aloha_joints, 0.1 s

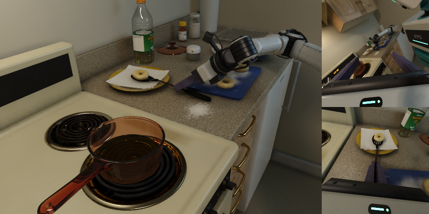R joints 132 88 -120 124 -133 90 78, 469 -537 24, 54 -56 -62, -72 -69 0, 8. L joints 50 33 1 115 -62 85 -42, 371 100 207, 1 -99 -14, -91 5 -41, 128. Torso joints 213. Camera 671 249 412, -15 -85 -50, -98 19 -3
[0.867, 0.580, 0.020, 2.014, -1.084, 1.482, -0.738, 1.00, 2.304, 1.533, -2.094, 2.162, -2.322, 1.566, 1.365, 0.06, 0.213]

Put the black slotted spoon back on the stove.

[0.867, 0.580, 0.020, 2.014, -1.084, 1.482, -0.738, 1.00, 2.304, 1.534, -2.094, 2.162, -2.322, 1.566, 1.365, 0.00, 0.213]
